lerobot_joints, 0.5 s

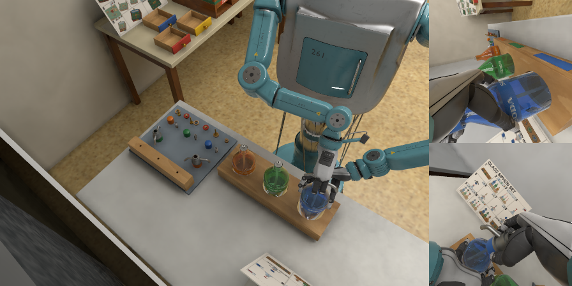R joints 66 -6 -88 83 25 -88 86, 445 118 987, 2 0 -100, 100 5 2, 33, tips 11 22 124, 25 69 125, 7 70 125. L joints 50 49 -99 101 -53 -14 42, 439 118 883, 81 -13 -57, 16 99 0, 88, tips 15 5 125, 21 -99 126, 4 -98 126. Torso joints 420. Base. Camera 970 132 1896, -46 -35 -82, -50 86 -9
{"right_j1.pos": 66.5, "right_j2.pos": -6.0, "right_j3.pos": -88.5, "right_j4.pos": 83.4, "right_j5.pos": 25.1, "right_j6.pos": -88.3, "right_j7.pos": 86.3, "right_grip.pos": 34, "right_thumb_x.pos": 10.7, "right_thumb_y.pos": 21.6, "right_thumb_z.pos": 123.7, "right_index_x.pos": 25.3, "right_index_y.pos": 68.7, "right_index_z.pos": 124.8, "right_middle_x.pos": 6.6, "right_middle_y.pos": 70.2, "right_middle_z.pos": 124.9, "left_j1.pos": 50.5, "left_j2.pos": 48.6, "left_j3.pos": -99.1, "left_j4.pos": 101.5, "left_j5.pos": -53.0, "left_j6.pos": -13.8, "left_j7.pos": 42.2, "left_grip.pos": 92, "left_thumb_x.pos": 14.6, "left_thumb_y.pos": 4.8, "left_thumb_z.pos": 124.9, "left_index_x.pos": 20.6, "left_index_y.pos": -99.2, "left_index_z.pos": 125.9, "left_middle_x.pos": 4.2, "left_middle_y.pos": -97.9, "left_middle_z.pos": 126.0, "t1.pos": 420.2, "forward.pos": 0.0, "left.pos": 0.0, "turn_left.pos": 0.0}

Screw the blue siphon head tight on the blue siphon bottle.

{"right_j1.pos": 65.9, "right_j2.pos": -7.4, "right_j3.pos": -88.0, "right_j4.pos": 81.9, "right_j5.pos": 24.4, "right_j6.pos": -91.1, "right_j7.pos": 89.2, "right_grip.pos": 19, "right_thumb_x.pos": 20.7, "right_thumb_y.pos": 47.6, "right_thumb_z.pos": 115.7, "right_index_x.pos": 21.4, "right_index_y.pos": 55.6, "right_index_z.pos": 120.8, "right_middle_x.pos": 5.9, "right_middle_y.pos": 56.9, "right_middle_z.pos": 119.9, "left_j1.pos": 50.8, "left_j2.pos": 48.6, "left_j3.pos": -99.5, "left_j4.pos": 101.6, "left_j5.pos": -52.4, "left_j6.pos": -14.2, "left_j7.pos": 42.0, "left_grip.pos": 77, "left_thumb_x.pos": 12.4, "left_thumb_y.pos": -15.1, "left_thumb_z.pos": 126.9, "left_index_x.pos": 19.3, "left_index_y.pos": -88.3, "left_index_z.pos": 127.9, "left_middle_x.pos": 4.7, "left_middle_y.pos": -86.8, "left_middle_z.pos": 126.5, "t1.pos": 420.3, "forward.pos": -0.2, "left.pos": -0.2, "turn_left.pos": 0.0}
